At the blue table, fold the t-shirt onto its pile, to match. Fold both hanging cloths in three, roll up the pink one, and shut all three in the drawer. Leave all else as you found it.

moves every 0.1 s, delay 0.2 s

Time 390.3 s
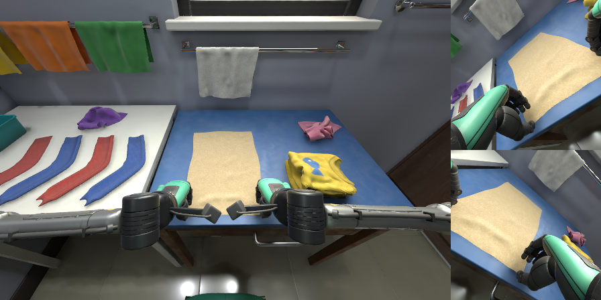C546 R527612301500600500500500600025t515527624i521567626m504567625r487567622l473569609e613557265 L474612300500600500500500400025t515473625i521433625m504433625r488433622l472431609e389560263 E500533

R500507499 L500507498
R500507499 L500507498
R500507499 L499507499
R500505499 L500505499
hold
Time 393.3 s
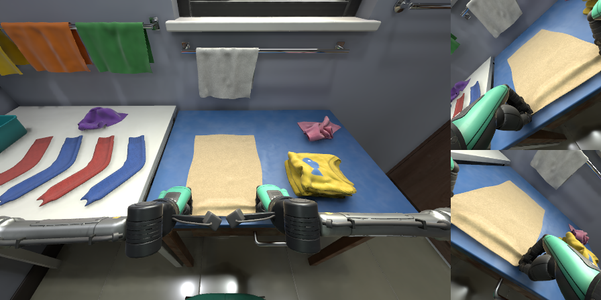C546 R527616300500600500500500600000t516542625i521550626m505552625r487547622l472549609e612559265 L474616300500600500500500400000t514457624i521449626m504449626r488453622l472451609e389561263 E500533

Lm502509495
hold
hold
Lt506467481
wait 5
R501499501 L499499501
R501495502 L499496501
R501492503 L499492502
R501489503 L499490502
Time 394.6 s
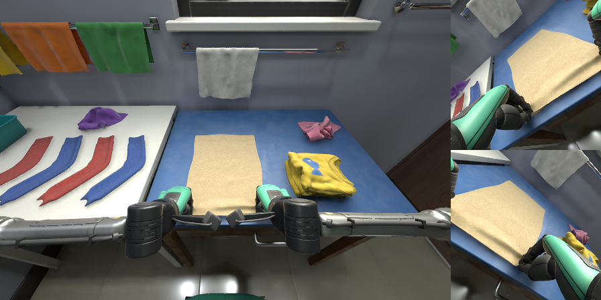C546 R527616300500600500500500600000t516542624i521550626m505552625r487547622l472549609e612559265 L474616299500600500500500400000t514453623i522449626m502453624r488454622l472451609e389561263 E500533

R500488502 L500488503i496522489m502507496
R500488503 L500488504
R500488505 L500488506
R500487507499500500500 L499488507499500500500
R500487510 L499487509498500500500
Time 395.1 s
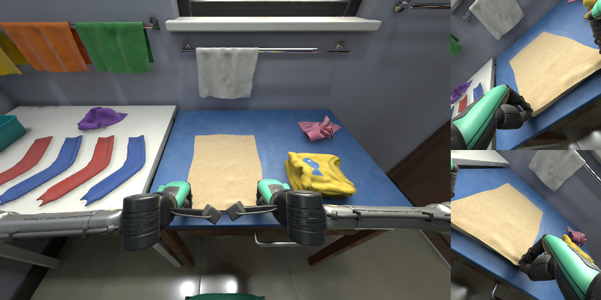C546 R527612301500600500500500600000t516542624i521550626m505552626r487547622l472549609e613557265 L474612300500600500500500400000t514451622i523448626m503454624r488454622l472451609e389559263 E500533

R500486513498500500500 L500485512497500500500
R500485515497500500500 L500485515497500500500
R501485515496500500500 L500486515497500500500
R500490510 L500490510
R500496504 L500496504
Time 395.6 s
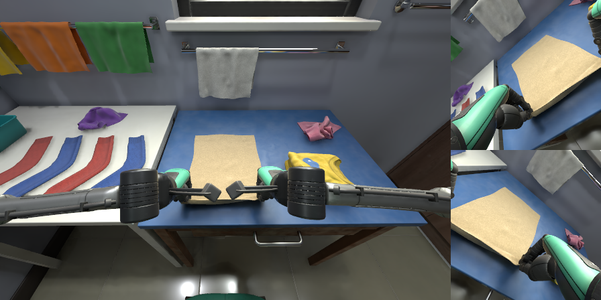C546 R527604307500600497500503600000t516543624i522551626m505552625r487547622l472549609e612554267 L474604306500600496500496400000t514450622i523448626m503454624r488454622l472451609e390556265 E500533

hold
hold
hold
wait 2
R501501500 L499500500
hold
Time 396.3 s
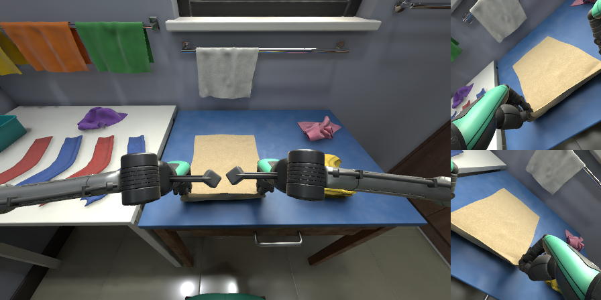C546 R527602309499600495500505600000t516543624i522551626m505552625r487547622l472549609e612553268 L474602308500600495500495400000t514450622i522448626m503454624r488454622l472451609e390555266 E500533

hold
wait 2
R500496508499500500500 L499496508498500500500
R500491516497500500500 L499492516496500500500
R500490521495500500500e495491509 L500490521496500500500e505492510
R500491521495500500500 L500492522496500500500
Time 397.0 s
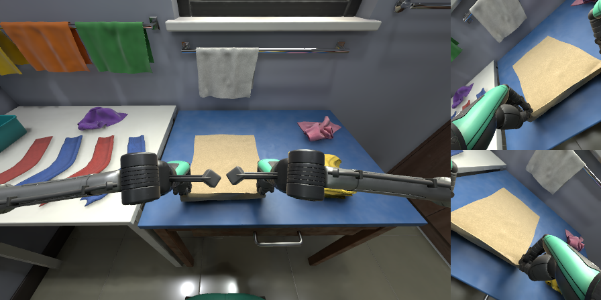C546 R527602310499600494500506600000t516543624i522551626m505552625r487547622l472549609e612553269 L474602309500600494500494400000t514450622i523448626m503454624r488454622l472451609e390555267 E500533

R501493521496500500500 L500493521496500500500
R500494520496500500500 L500494521495500500500
R500496520496500500500 L500496520496500500500
R500498520496500500500 L500497521496500500500
R501499520496500500500 L500499520496500500500
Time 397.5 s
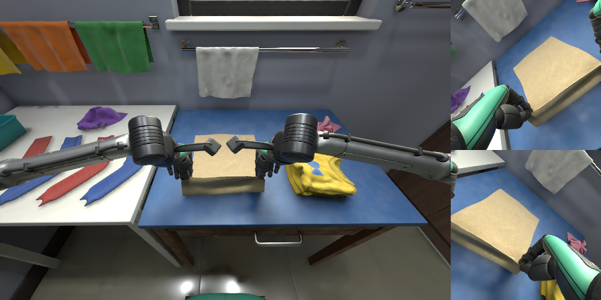C546 R527598320499599486500514599000t515544624i522551626m505552626r487547622l472549609e609550273 L474598319500599486501486401000t514450622i523448626m503454624r488454622l472451609e394552271 E500533

R501501520496500500500 L499501520496500500500
R500503520496500500500 L499503519496500500500
R500505519496500500500 L499505520496500500500
R500506519496500500500 L500507519496500500500
R500508519496500500500 L500508519496500500500
